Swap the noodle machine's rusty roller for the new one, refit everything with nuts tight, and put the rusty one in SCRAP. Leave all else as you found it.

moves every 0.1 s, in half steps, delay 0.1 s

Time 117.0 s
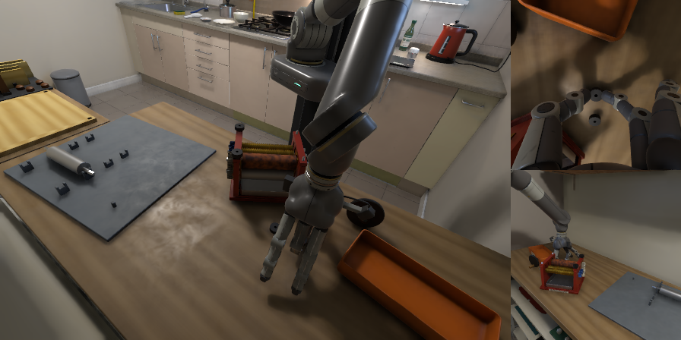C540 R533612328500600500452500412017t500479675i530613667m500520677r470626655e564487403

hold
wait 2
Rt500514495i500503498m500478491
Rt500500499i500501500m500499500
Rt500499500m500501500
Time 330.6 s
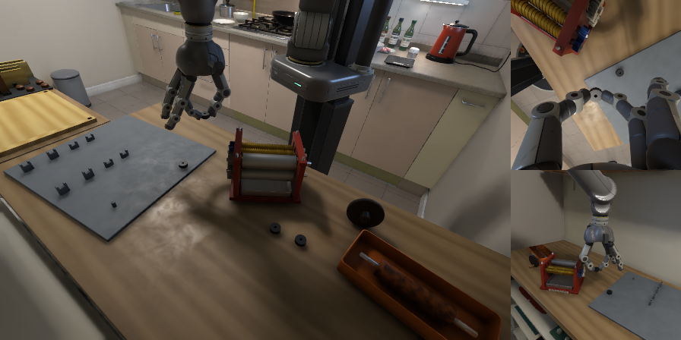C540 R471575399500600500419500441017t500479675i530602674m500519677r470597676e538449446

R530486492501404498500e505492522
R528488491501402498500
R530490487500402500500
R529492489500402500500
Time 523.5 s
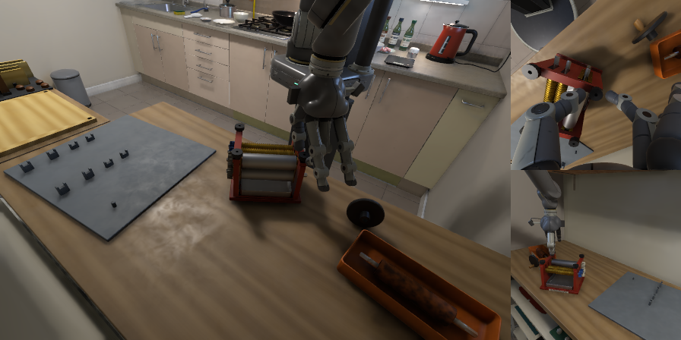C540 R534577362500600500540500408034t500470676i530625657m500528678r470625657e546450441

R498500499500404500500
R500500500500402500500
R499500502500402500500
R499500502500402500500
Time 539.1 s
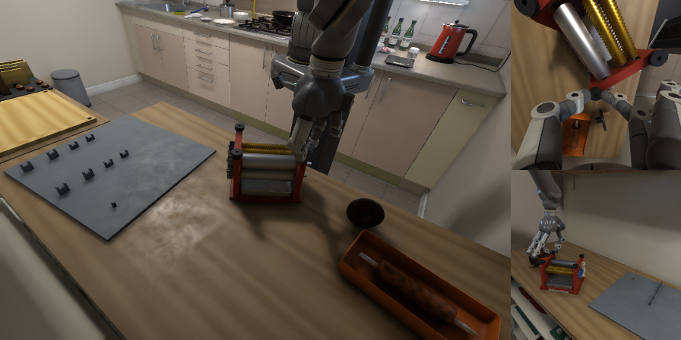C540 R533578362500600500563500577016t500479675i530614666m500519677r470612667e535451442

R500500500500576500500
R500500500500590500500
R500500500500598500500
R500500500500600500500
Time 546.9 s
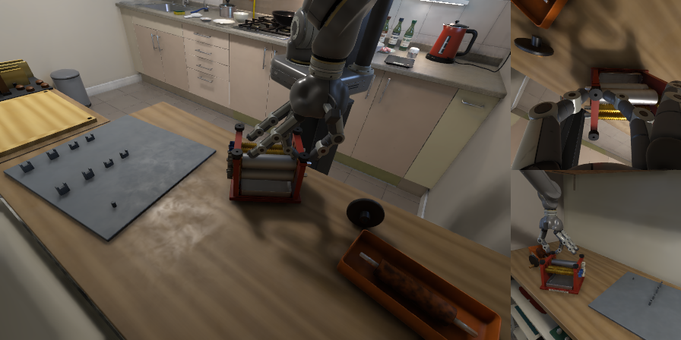C540 R533578362500600500400500502023t500475676i530620661m500522678r470625657e559452439

Rt500505499m500491497r500499501
Rt500515494i500501499m500475489r500494505
Rt500525488i500497503m500461479r500493506
Rt500527487i500494505m500458477r500492506
Rt500527487i500493506m500458477r500492506
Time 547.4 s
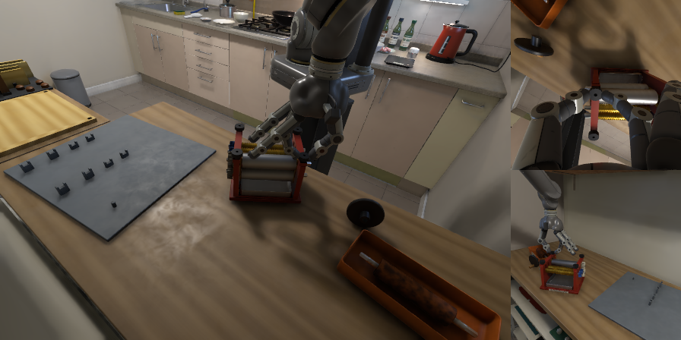C540 R533578362500600500400500502018t500478675i530618663m500519677r470619662e559452439

Ri500493505r500492506
R500500500500498500500i500494504r500492505
Ri500494504r500492505
Ri500494504r500492505
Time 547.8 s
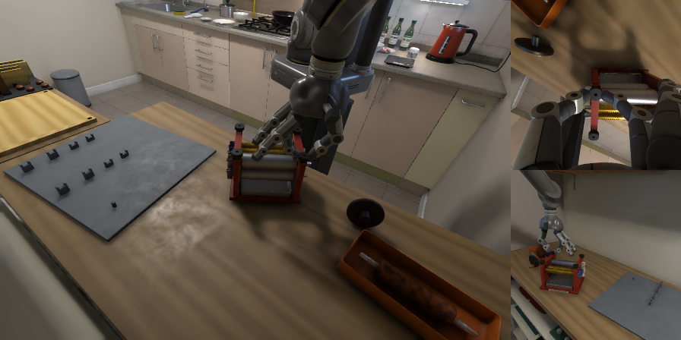C540 R533578362500600500400500502018t500478675i530610669m500519677r470609669e559452439

Ri500508494r500508494
Ri500512491r500516489
Ri500512491
Ri500512490r500513490
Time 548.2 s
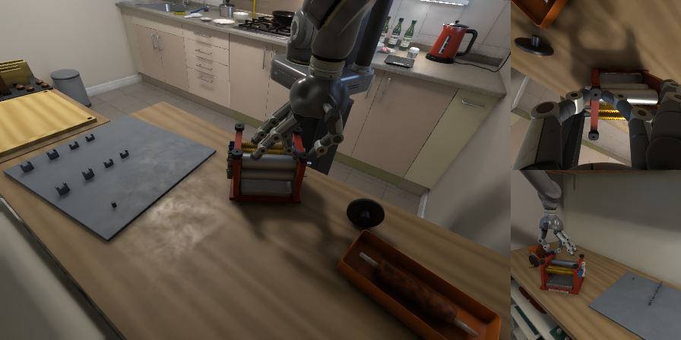C540 R533578362500600500400500502018t500478675i530616664m500519677r470618663e559452439

Ri500509492
hold
Rr500503497
hold
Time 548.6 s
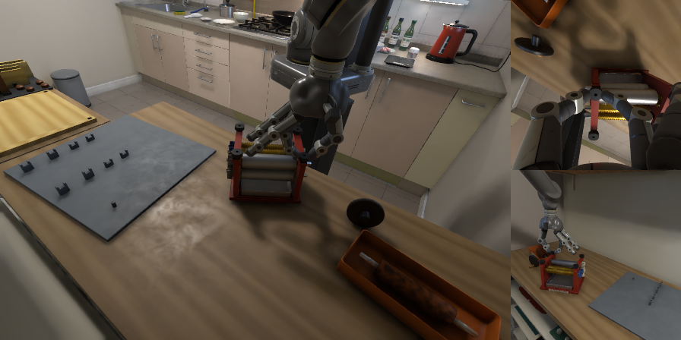C540 R533578362500600500400500502018t500478675i530626656m500519677r470624658e559452439

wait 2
R500500500500514500500
R500502500500526500500
R500502500500530500500e515504496
R500502500500530500500
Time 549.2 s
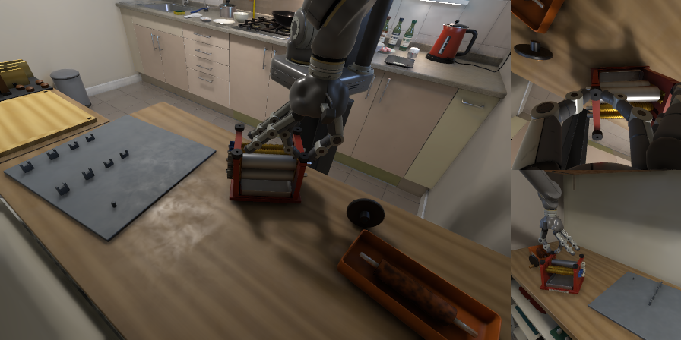C540 R533578362500600500401500512017t500479675i530626655m500519677r470624657e559452439

R500502500500518500500
hold
hold
R500502500500510500500
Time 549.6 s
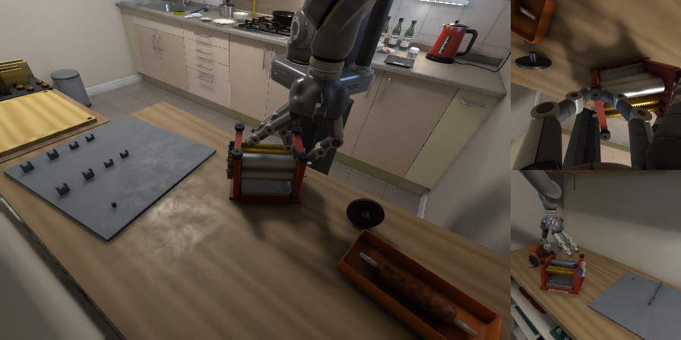C540 R533578362500600500403500525016t500479674i530626655m500518677r470624657e561452438

R500502500500518500500
R500502500500522500500
R500502500500522500500
hold
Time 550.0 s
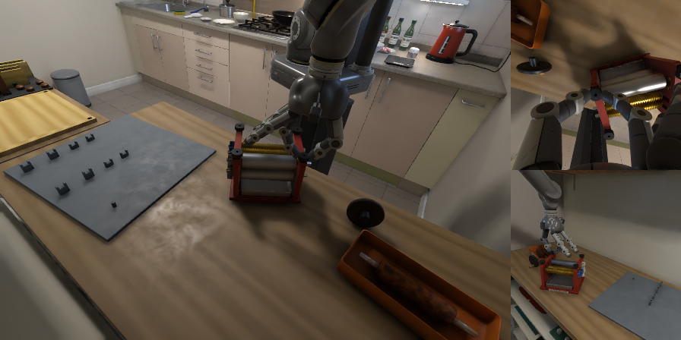C540 R533578362500600500406500534016t500479674i530626655m500518677r470624657e562453438

hold
Rt500519492m500468485
Rt500507498m500488496r500501499
Rt500499500m500501500r500501500
Rt500498500m500502500
Rt500497500m500502500
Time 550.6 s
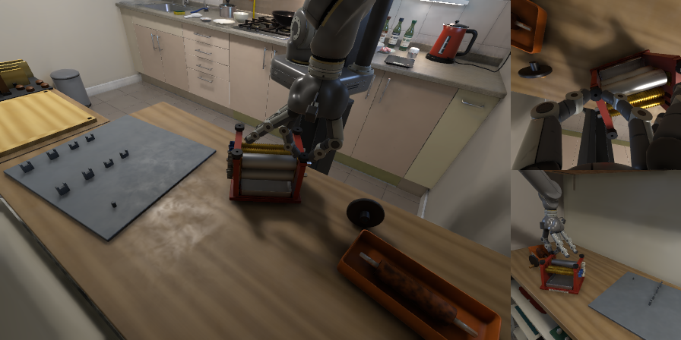C540 R533578362500600500408500539018t500478675i530626655m500520678r470624658e562453438

Rt500496500m500503500
Rt500493501i500499501m500507500
R500500500t500492501
Rt500496501m500504500
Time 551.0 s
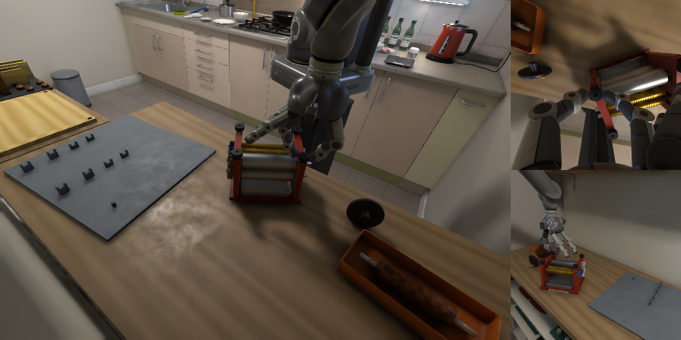C540 R533579362500600500408500540026t500474675i530626655m500524678r470624658e562453438

Ri500499501
R500496500
R500484500
R500468500
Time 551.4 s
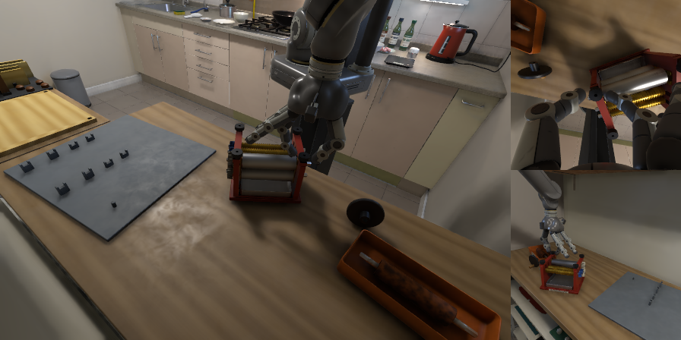C540 R533578362500600500408500540034t500470676i530625657m500528678r470624658e562453438

R499452502
R499444502
R500450500
R500462500
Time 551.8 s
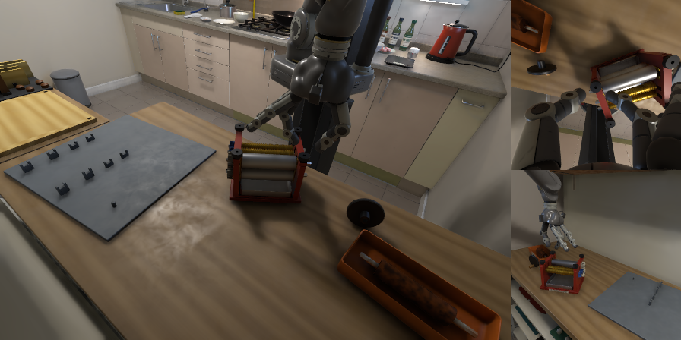C540 R533568362500600500408500540034t500470676i530625657m500528678r470624658e561450443

R500480500
hold
hold
hold
Rt500491500m500509500
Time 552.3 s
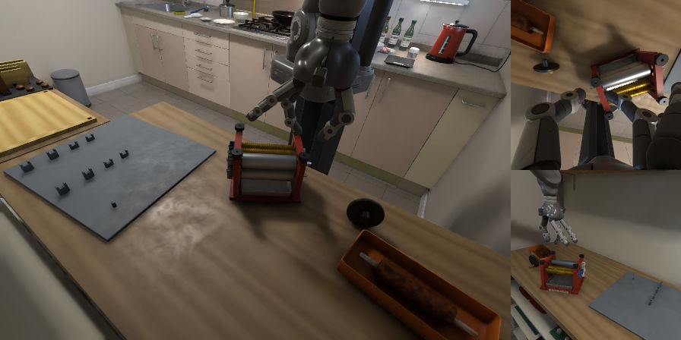C540 R533563362500600500408500540034t500470676i530625657m500528678r470624658e560449446

Rt500483500m500517500
Rt500476500m500524500
Rt500473500m500527500
Rt500472500m500528500
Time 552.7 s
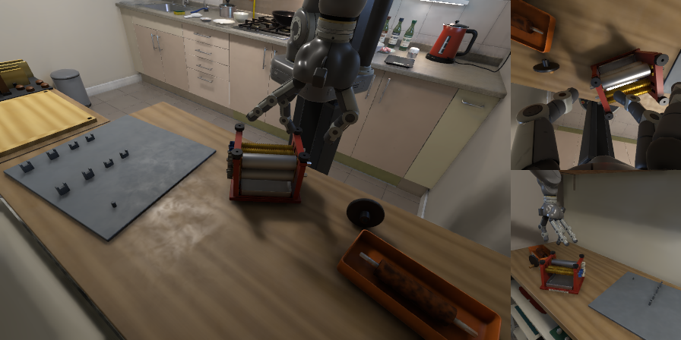C540 R533563362500600500408500540070t500453676i530625657m500547678r470624658e560449446

Rt500470500m500528500
Rt500469499m500527499
Rt500475499m500522499
Rt500486500
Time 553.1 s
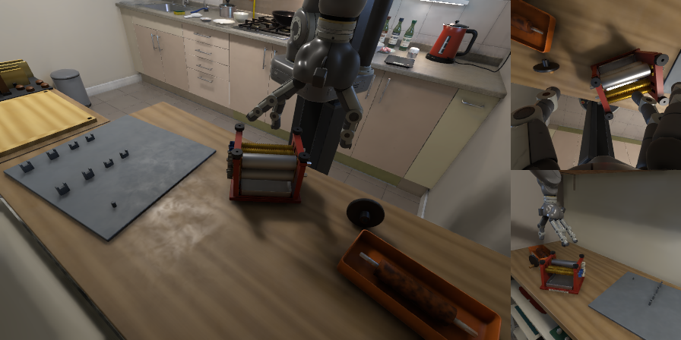C540 R533563362500600500408500540140t500418676i530625657m500581678r470624658e560449446

hold
Rt500497500
hold
R503498499500494500500t500507499m500490500
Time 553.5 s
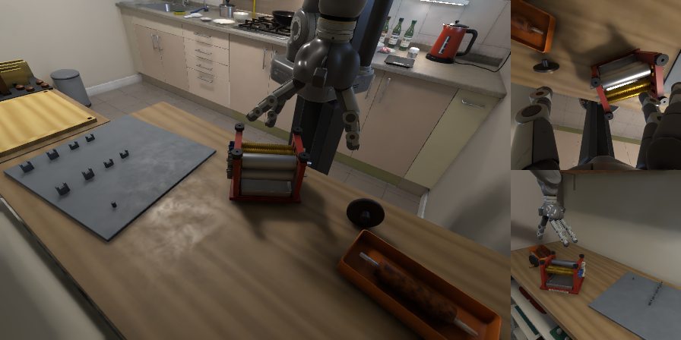C540 R533563362500600500408500540152t500408676i530625657m500591678r470624658e560449446

R508498497498482499500t500512500m500487501
R516498494497462501500m500488500
R524498491496440500500t500509499m500489500
R533498486496424500500t500508499m500489499
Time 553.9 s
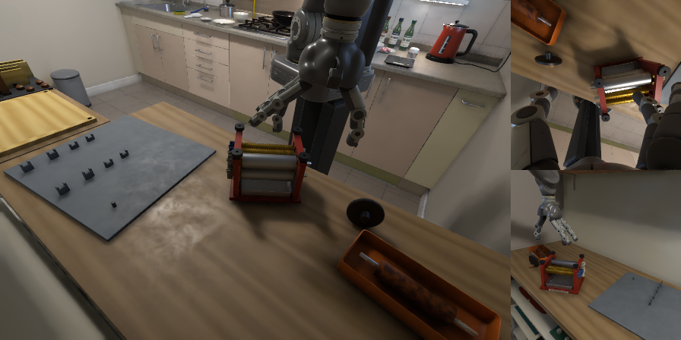C540 R536563361500600499402500518135t500419676i530625657m500577678r470624658e560448446

R536500484494414499500t500507500m500489500
R538500484494408499500t500507500m500489500
R540500485493406501500t500507500m500495500
R540500485492406503500t500508500m500495500e499498502
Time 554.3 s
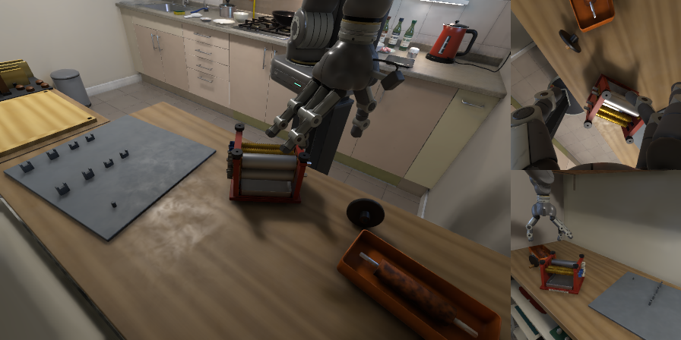C540 R544563357502600495412500452113t500427676i530625657m500564678r470624658e558448447

R538502484492406503500t500508500m500496500
R540506485491406505500t500508500
R538510484491408505500t500504500i500498502m500488500r500499501
R538510484489408504500t500499500i500500501m500499500r500501499
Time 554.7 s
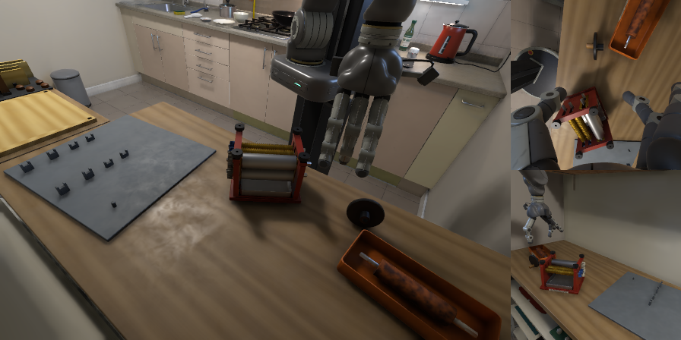C540 R553564354504600491467493406100t500436676i530625657m500559678r470624658e557448447

R538514484489408506500t500502500
R538520484490408508500t500502500m500499500r500501499
R540526485489408510500t500504500m500502500
R540538485487408509500i500501499e500510480
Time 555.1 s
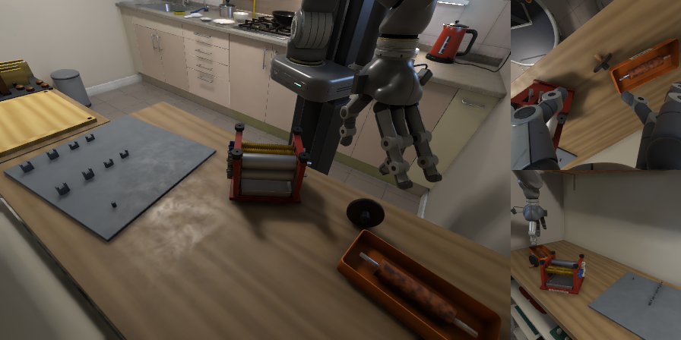C540 R562568350506599487538486409096t500437676i530624658m500556678r470624658e555449444

R538550484487408509500
R533562486489420510500r500502498
R522572490491442509500i500502498
R513566495494466504500
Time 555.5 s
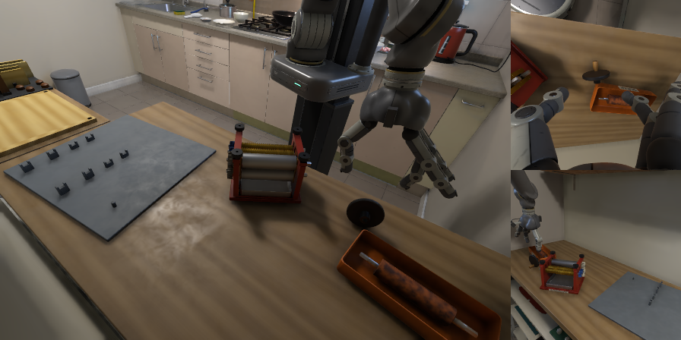C540 R570580347508598484587485452096t500439676i530623658m500558678r470623658e555452438

R507550499497486501500
R502528501498496499500
R500510500
hold
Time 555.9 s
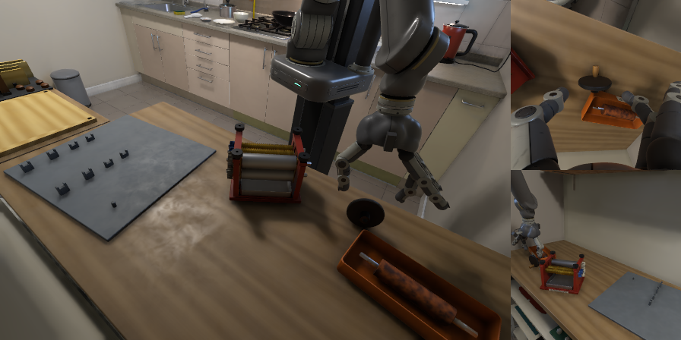C540 R572590346509598483592485463096t500439676i530623659m500558678r470623659e554456431

hold
hold
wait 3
R501516498
R504534495
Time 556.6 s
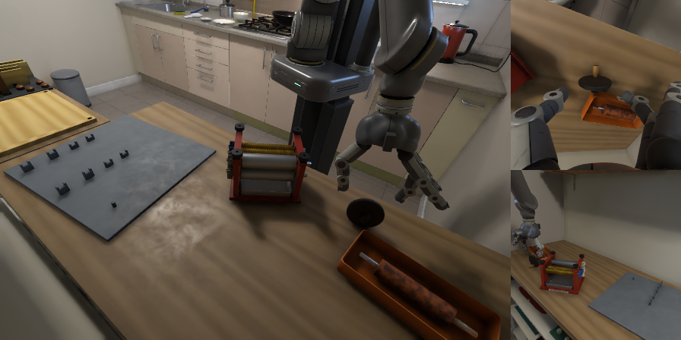C540 R571590346509598482591485463096t500439676i530623659m500558678r470623659e554456431

R506546492499498502500
R504548491
R503540493500500500500
R503530495
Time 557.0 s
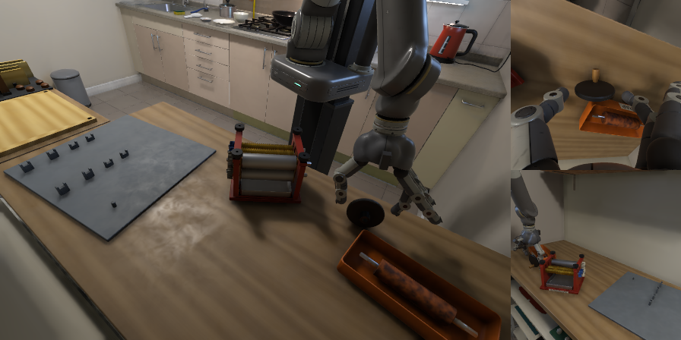C540 R573600344509598483592486463096t500439676i530623659m500558678r470623659e555461425

R502524496
R501520498
R500512500
R500504500
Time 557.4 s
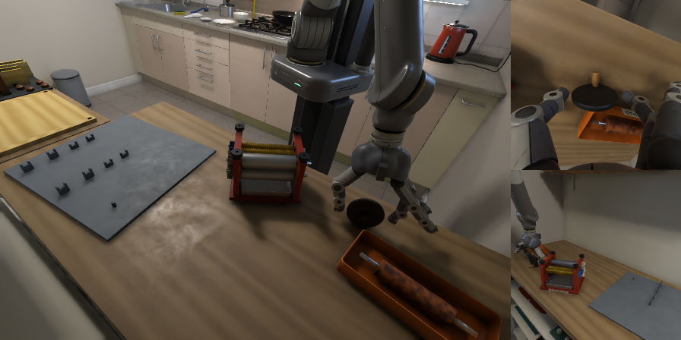C540 R573605344509598483592485463096t500439676i530623659m500558678r470623659e555464421

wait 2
Rt500504500i500502498m500496500r500502498
Rt500511500m500488500
hold
Rt500509500m500488500
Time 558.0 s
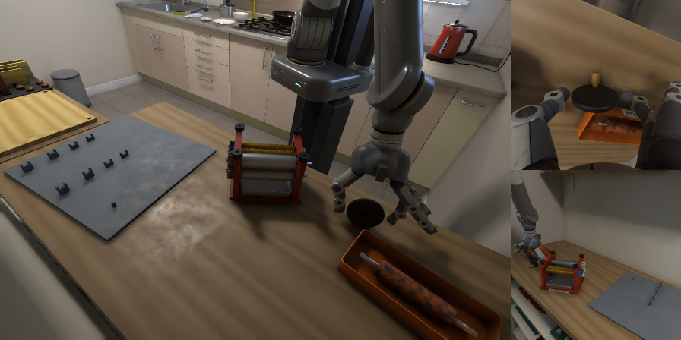C540 R573606344509598483592485463089t500442676i530622659m500554678r470622659e555464421

Rt500495500m500499500
Rt500506499i500501499m500482497r500501499
Rt500519497i500497502m500465492r500497502
Rt500531495i500493505m500455487r500493505
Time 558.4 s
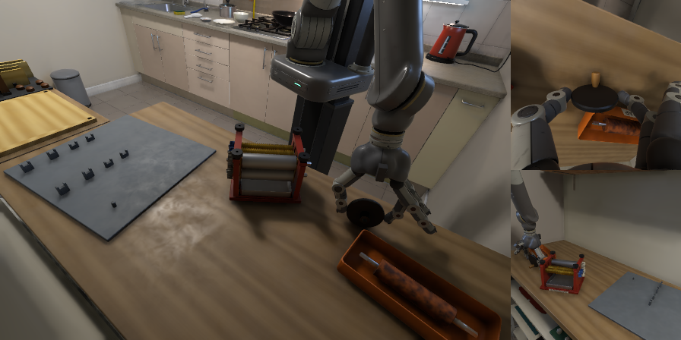C540 R573605344509598483592485463080t500444676i530622660m500548678r470622660e555464421

Rt500531495i500492506m500458488r500492506
Rt500535493i500495504m500454486r500495504
Ri500498501r500498501
Rt500534493
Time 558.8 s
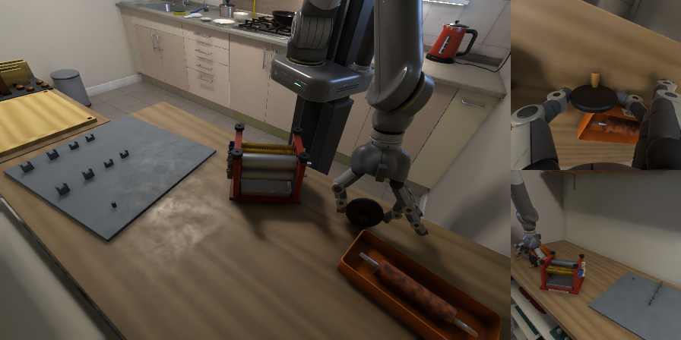C540 R573606344509598483592485463076t500446676i530609670m500545677r470609670e555464421

hold
R500496500t500533494i500495503r500495503
R500484500i500493504r500493504
R499468502
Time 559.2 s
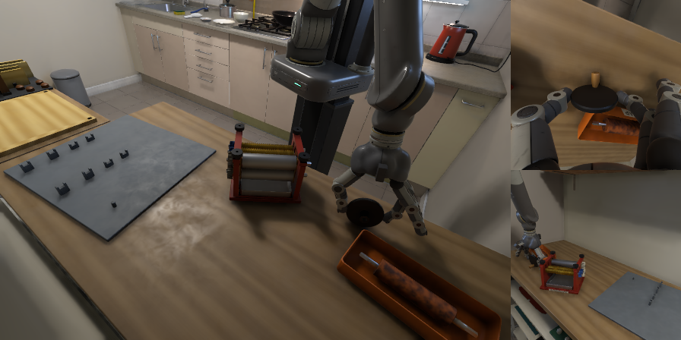C540 R573605344509598483592485463076t500446676i530608670m500546678r470608670e555464421

R496450505504504500500
R491438509509514500500i500496502r500496502e508476530
R478436519521532498500e512480527
R468444531531546499500
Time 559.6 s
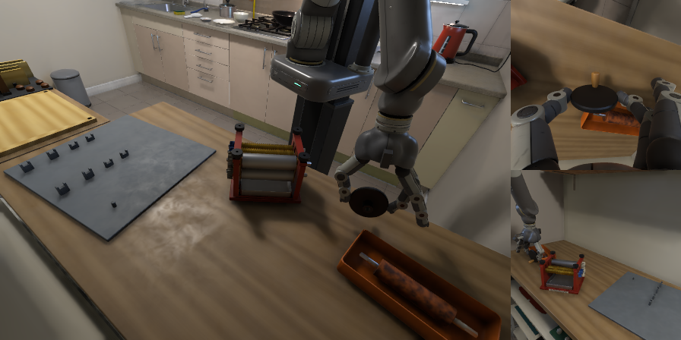C540 R572595345508599485590486458076t500446676i530602673m500546678r470602673e555460426

R461464537534554502500t500532494i500497501r500497501
R463480538537556506500
R463492538538558509500i500497501r500497501
R461500537536558512500i500497501r500497501
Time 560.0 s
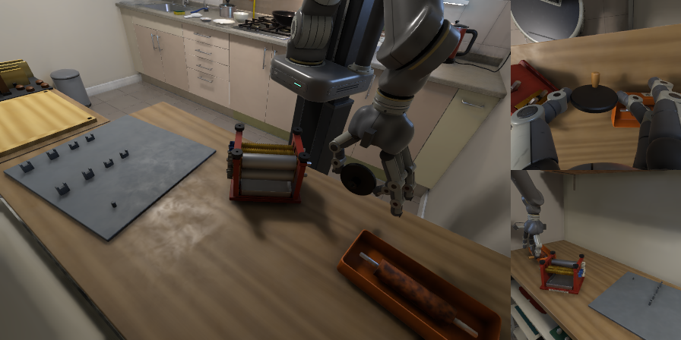C540 R564586353505600507567502425076t500446676i530597675m500546678r470597675e557459427

R460504539536556517500
R462506540536554519500
R464510536532548521500
R468512531528542521500
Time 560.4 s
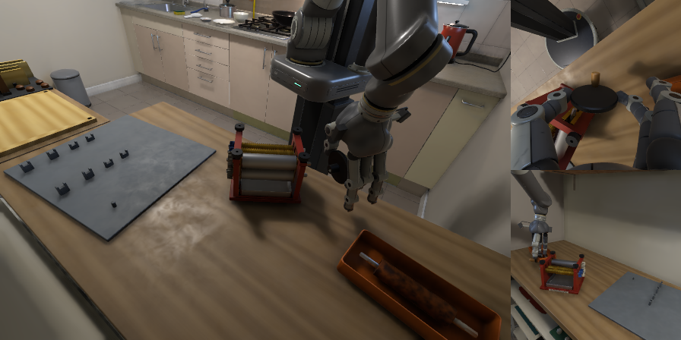C540 R556587362503595532527530409076t500446676i530595676m500546678r470595676e559465421

R478516523521530516500
R487518514513518510500
R492512507506508505500
hold
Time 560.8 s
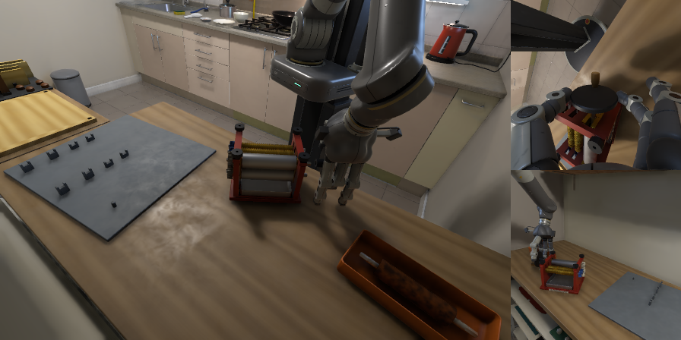C540 R550590367501589546500546411076t500446676i530595676m500546678r470595676e560471415

R500500500
hold
R500500500
hold
hold
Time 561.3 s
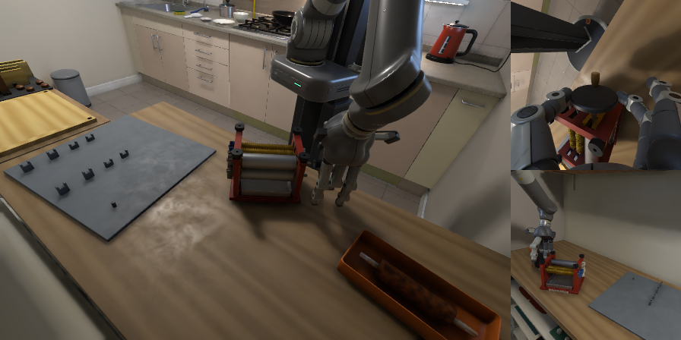C540 R550590368500588547499547412076t500446676i530595676m500546678r470595676e560471414

R494502499
R488504497502502501500
R487502499
R489500499e502502496
R490500502e503500499
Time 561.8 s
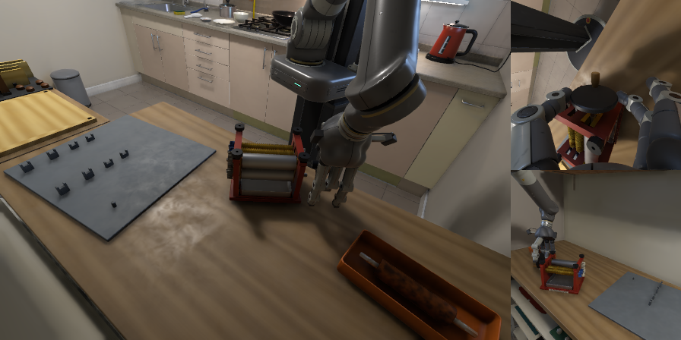C540 R548591367501588548498548412076t500446676i530595676m500546678r470595676e560472413

R490500502e498500499
R489500499e496500500
R489498499e496500500
Re498500499
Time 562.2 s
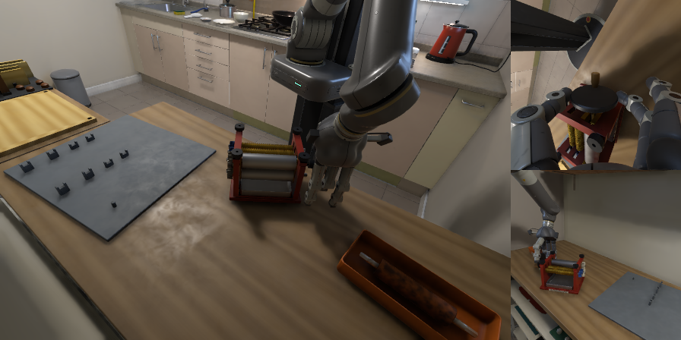C540 R546591367501588548498548412076t500446676i530595676m500546678r470595676e559472413

hold
hold
hold
R495500502
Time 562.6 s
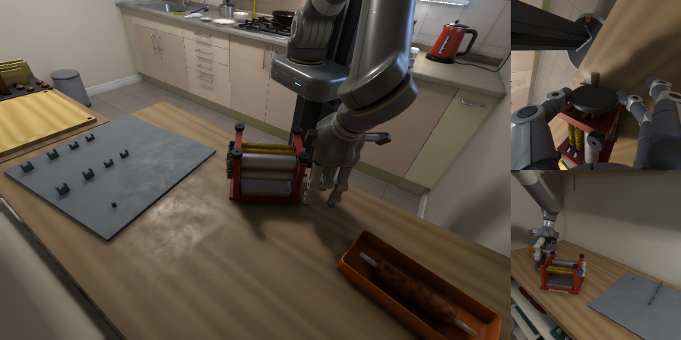C540 R545591367501588548498548412076t500446676i530595676m500546678r470595676e559472413

R491500500
R487500500
R487500500
R487500500
